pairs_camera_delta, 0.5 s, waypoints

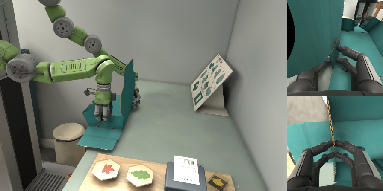R -183 108 971, -7 91 41, 15 -40 91, 0, tips 19 -10 143, 18 5 141, -18 7 142, -18 -8 142. L -70 50 1154, 2 69 -72, -100 -3 -5, 4, tips 19 10 143, 18 -10 142, -18 -10 143, -18 8 142. Base. Camera 1381, 7 -91 -41

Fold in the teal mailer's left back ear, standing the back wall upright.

R: position x=+1 y=+0 z=-2 rotation rx=+0.1 ry=-0.4 rz=-0.1 thumb thumb_x=+0 thumb_y=+3 thumb_z=+0 index index_x=+0 index_y=-3 index_z=+0 middle middle_x=+0 middle_y=-4 middle_z=-1 ring ring_x=+0 ring_y=+5 ring_z=-1 | L: position x=-1 y=+3 z=+1 rotation rx=+0.2 ry=-0.2 rz=+0.0 grip=-4 thumb thumb_x=+0 thumb_y=-6 thumb_z=-3 index index_x=+0 index_y=+12 index_z=-5 middle middle_x=+0 middle_y=+14 middle_z=-7 ring ring_x=+0 ring_y=-15 ring_z=-8 | base forward=+0 left=+0 turn_left=+0.0
